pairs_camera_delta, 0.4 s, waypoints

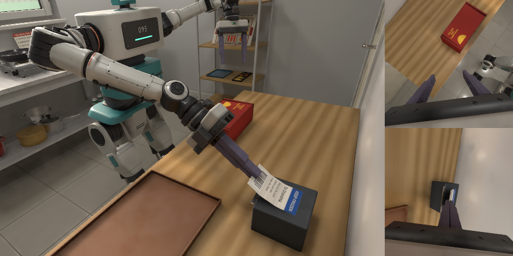R 140 102 543, 71 69 -12, 44 -57 -69, 0. L 185 -303 1071, 8 97 24, -98 12 -16, 88. Base. Camera 480, -5 -87 -50

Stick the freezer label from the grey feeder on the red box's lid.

R: position x=+3 y=-51 z=-22 rotation rx=-0.1 ry=+0.1 rz=+0.0 | L: position x=+0 y=+0 z=+0 | base forward=+0 left=+0 turn_left=+0.0
